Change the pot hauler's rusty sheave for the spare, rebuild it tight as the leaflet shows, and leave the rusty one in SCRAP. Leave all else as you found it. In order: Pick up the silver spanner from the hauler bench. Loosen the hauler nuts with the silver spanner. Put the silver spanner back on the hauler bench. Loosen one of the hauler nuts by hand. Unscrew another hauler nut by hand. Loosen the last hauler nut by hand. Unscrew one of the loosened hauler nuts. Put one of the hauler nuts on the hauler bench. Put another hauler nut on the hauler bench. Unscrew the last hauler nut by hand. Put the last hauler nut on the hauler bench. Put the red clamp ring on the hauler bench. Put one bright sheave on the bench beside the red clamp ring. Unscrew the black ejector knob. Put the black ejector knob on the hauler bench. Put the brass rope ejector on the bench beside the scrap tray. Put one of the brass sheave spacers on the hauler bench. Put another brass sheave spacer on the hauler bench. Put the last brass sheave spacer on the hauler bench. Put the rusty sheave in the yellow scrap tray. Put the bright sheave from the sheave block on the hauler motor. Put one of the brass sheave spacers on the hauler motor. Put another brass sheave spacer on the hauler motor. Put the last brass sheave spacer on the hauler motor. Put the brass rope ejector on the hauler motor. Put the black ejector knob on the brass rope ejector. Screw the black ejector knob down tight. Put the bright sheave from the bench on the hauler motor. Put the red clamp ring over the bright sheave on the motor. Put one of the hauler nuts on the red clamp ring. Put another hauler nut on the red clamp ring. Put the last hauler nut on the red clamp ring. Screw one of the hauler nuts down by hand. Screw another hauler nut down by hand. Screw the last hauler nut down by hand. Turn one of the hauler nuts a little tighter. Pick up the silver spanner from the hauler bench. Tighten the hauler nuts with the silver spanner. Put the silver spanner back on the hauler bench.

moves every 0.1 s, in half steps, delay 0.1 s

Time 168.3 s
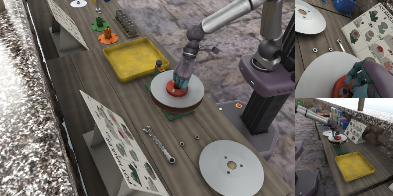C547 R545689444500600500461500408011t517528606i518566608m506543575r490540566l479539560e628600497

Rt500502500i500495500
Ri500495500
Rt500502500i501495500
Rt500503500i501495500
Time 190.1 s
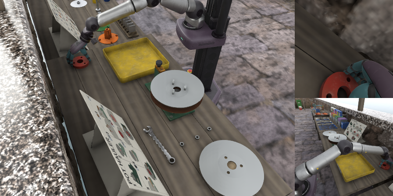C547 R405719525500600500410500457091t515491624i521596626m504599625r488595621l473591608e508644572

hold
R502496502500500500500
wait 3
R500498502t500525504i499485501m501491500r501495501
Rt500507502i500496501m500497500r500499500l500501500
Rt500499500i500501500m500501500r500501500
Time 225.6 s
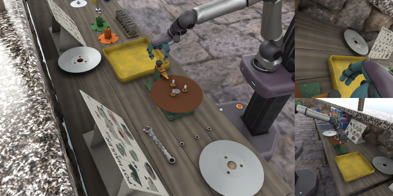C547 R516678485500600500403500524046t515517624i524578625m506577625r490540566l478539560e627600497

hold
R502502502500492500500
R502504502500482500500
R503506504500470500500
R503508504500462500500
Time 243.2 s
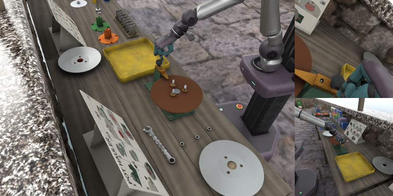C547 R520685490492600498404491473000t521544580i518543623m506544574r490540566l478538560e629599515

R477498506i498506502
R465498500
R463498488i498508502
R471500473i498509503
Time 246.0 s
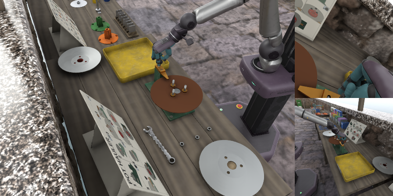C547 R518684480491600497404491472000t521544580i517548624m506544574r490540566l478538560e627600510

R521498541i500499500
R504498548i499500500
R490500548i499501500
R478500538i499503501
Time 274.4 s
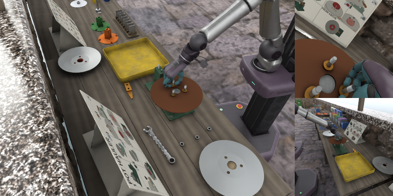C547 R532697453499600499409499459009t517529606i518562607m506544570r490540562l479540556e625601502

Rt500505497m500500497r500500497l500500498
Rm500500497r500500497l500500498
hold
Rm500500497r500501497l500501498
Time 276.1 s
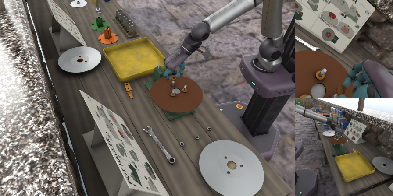C547 R532683451499600499409499458008t517530607i518562608m506545563r490543556l478542551e630599502

R531488365500492500500
R534494356500490500500
R534498354500490502500
R535498352500490502500
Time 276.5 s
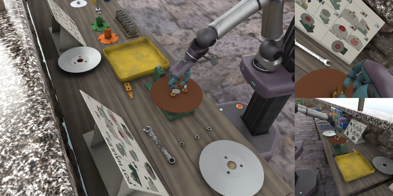C547 R536680432499600500411499454008t517530607i518562608m506545563r490543556l478542551e629600495

R535498352500490502500
R535498352498490500500
R535500352498492500500
R534510356498492500500
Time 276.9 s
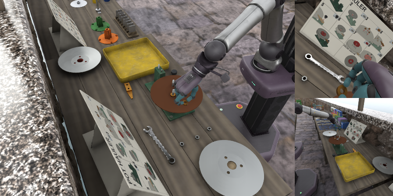C547 R540680409498600500414499449008t517530607i518562608m506545563r490543556l478542551e625604485

R533526362500490502500
R528562390500488500500
R519598422500488502500
R511628458498490500500
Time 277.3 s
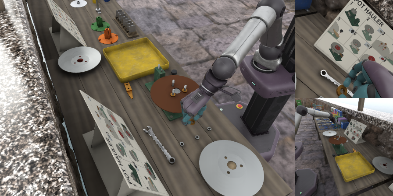C547 R545686385499600500417499444008t517530607i518562608m506545563r490543556l478542551e621612470

R507642481498490500500
R503640495498492500500
R502630502498492500500e469544471
R500608502e473540474
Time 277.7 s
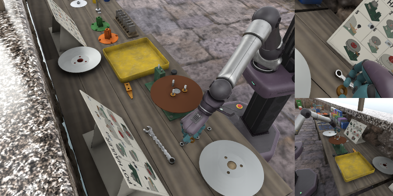C547 R546704381499600500420499440008t517530607i518562608m506545563r490543556l478542551e617617465

R503586504500494500500
R502564502
R503550504
R500530502
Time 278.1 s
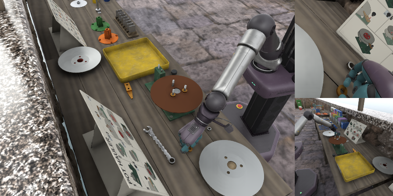C547 R546720381499600499422499438008t517530607i518562608m506545563r490543556l478542551e613623462

R502516502
Rt499504497
hold
hold
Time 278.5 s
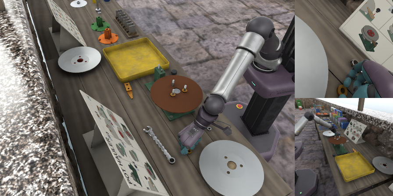C547 R546723381498600499422498438008t517530606i518562607m506545563r490543556l478542551e613624460

R500498502500500500500
hold
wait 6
Rt499503499i501495498
Rt500501499i501498499
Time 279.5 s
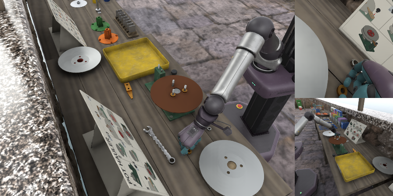C547 R546723381498600499422498438008t517530606i518562607m506545563r490543556l478542551e613624460

Rt500499500i500501500
Rt500496500i499504500
Rt500494500i499506500m500500501
Rt500493500i499508500m500499505r500499502l500500503
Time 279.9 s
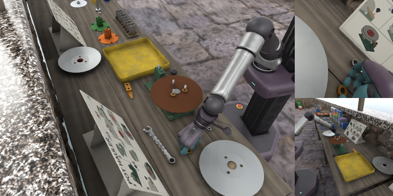C547 R546723381498600499422498438012t517528606i518565608m506545563r490543556l478542551e613624460

Rm500498507r500498506l500499504
Rm500499507r500498504l501497504
Rm500500506r500498506l501498504
Rr500499505l500500503
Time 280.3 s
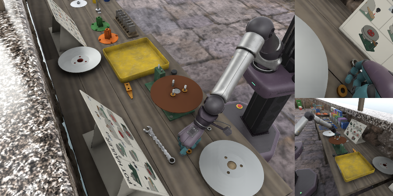C547 R546723381498600499422498438020t517522606i517571608m506543570r490541560l478540555e613624460

R502492502l500500503
R502476502r500500502
R503450504m500500501r500500501
R503416504500498500500l501500501
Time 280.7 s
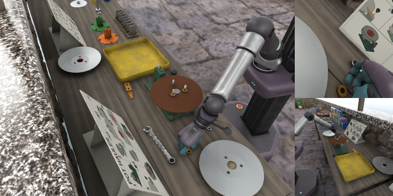C547 R546723381498600499422498438020t517522606i517571608m506543574r490540565l478539559e613624461

R503388504500496500500
R500366502500494500500
R501356504500492500500
R498352513500492500500
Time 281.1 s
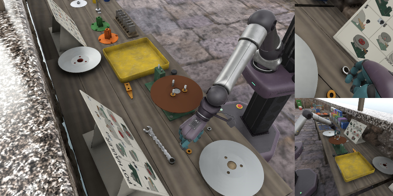C547 R546705381498600499423498436020t517522606i517571608m506543574r490540566l479539560e615617468

R495360529500492500500
R484384562500492500500
R476416595500490500500
R466450623
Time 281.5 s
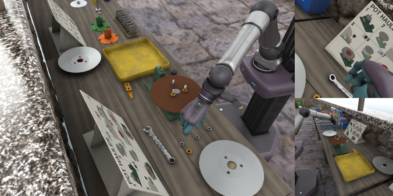C547 R545687384498600499425498433020t517522606i517571608m506543574r490540566l479539560e617612474

R463476638500492498500
R462490643500492498500
R460496645500492500500
R460498645500492500500
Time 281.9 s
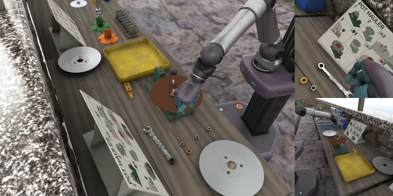C547 R539681407499600499429498430020t517522606i517571608m506543574r490540566l479539560e617606492

R460498645500492500500
R463502638e495496586
R466508623500494500500
R476522587500494500500
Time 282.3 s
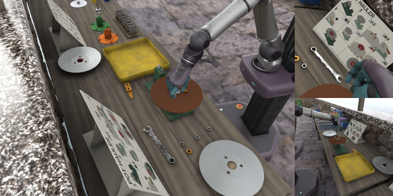C547 R534681426498600499431498427020t517522606i517571608m506543574r490540566l479539560e618605502

R486532551
R496530521
hold
hold
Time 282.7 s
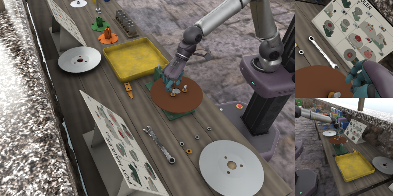C547 R531685437499600499433498426020t517522606i517571608m506543574r490540566l479539560e616606510

hold
hold
R502516502
R500532502
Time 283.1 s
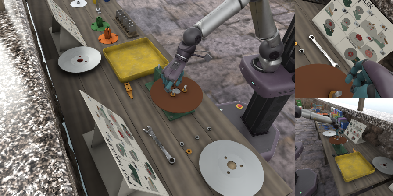C547 R531686437499600499433498426020t517522606i517571608m506543574r490540566l479539560e616606510

R500548502
R500552502
R502548502
R502540502
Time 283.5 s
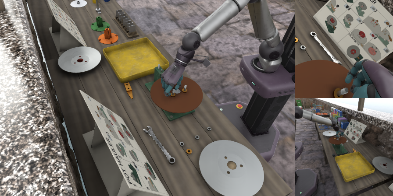C547 R531694437499600499433498426020t517522606i517571608m506543574r490540566l479539560e613608509

R502524502
hold
hold
hold
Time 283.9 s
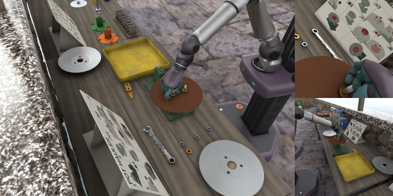C547 R531697437498600499433498426020t517522606i517571608m506543574r490540566l479539560e612608509

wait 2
Rt500505500i500495500
hold
Ri501495500
Ri501495500
Ri501495500
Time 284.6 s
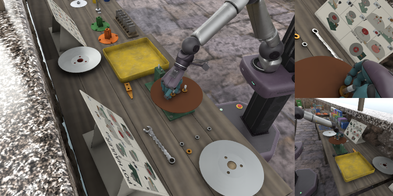C547 R531697437499600499433498426013t517526606i517567608m506543574r490540566l479539560e612608509

Rt500502500i500495500
Rt501503500i500495500
Ri500498500
Ri500498499m500500499
